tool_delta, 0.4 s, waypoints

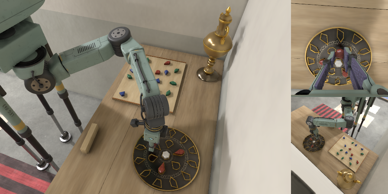R 32 724 369, -1 100 0, 27 0 96, 24. Base. Camera 794, 0 76 65, 100 0 0

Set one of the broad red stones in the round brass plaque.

R491470518500500515476
